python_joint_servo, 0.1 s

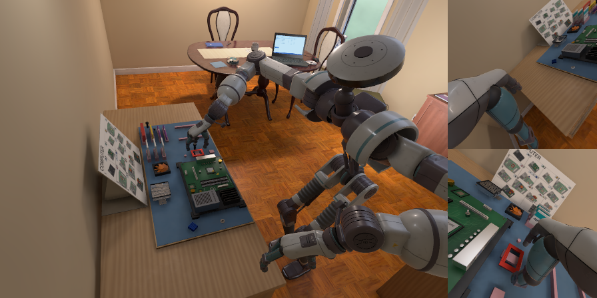R joints 117 82 -110 123 44 -49 61, 623 -397 58, 1 0 -100, 100 0 1, 50, tips 22 10 153, 22 106 155, 9 54 93. L joints 56 100 -29 129 85 -49 18, 557 415 237, -1 1 -100, -94 34 1, 119, tips 22 14 152, 30 -130 154, 6 -130 154. Torso joints 429. Base. Camera 918 674 949, -31 -72 -63, -94 33 9
right.servo_j([2.043, 1.431, -1.918, 2.155, 0.766, -0.852, 1.059])
right.gripper.move(0.050)
right.move_thumb(0.022, 0.010, 0.153)
right.move_index(0.022, 0.106, 0.155)
right.move_middle(0.009, 0.054, 0.093)
left.servo_j([0.973, 1.747, -0.505, 2.245, 1.492, -0.847, 0.316])
left.gripper.move(0.119)
left.move_thumb(0.022, 0.014, 0.152)
left.move_index(0.030, -0.130, 0.154)
left.move_middle(0.006, -0.130, 0.154)
torso.move(0.429)
base.move(0.000, 0.000, 0.000)

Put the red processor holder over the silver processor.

right.servo_j([2.031, 1.425, -1.920, 2.152, 0.750, -0.848, 1.069])
right.move_thumb(0.021, 0.009, 0.153)
left.servo_j([0.973, 1.746, -0.504, 2.244, 1.492, -0.849, 0.316])
